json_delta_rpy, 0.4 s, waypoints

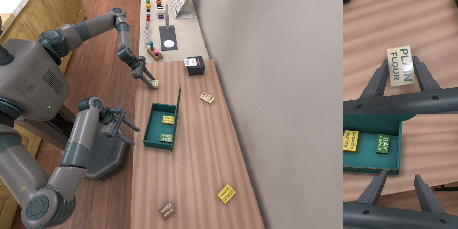R 565 -123 136, 50 -4 -86, -7 -100 1, 62. L 551 311 43, 53 0 -85, 1 -100 0, 52. Base. Camera 791 -406 878, -7 51 -86, 99 15 0

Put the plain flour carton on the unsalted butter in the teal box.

{"right": {"position": {"x": 61.1, "y": -86.4, "z": -22.1}, "rotation": {"roll": -0.5, "pitch": -2.0, "yaw": -14.1}, "grip": 0.55}, "left": {"position": {"x": 37.5, "y": -63.0, "z": 56.0}, "rotation": {"roll": 0.4, "pitch": -0.1, "yaw": 0.5}, "grip": 0.37}}
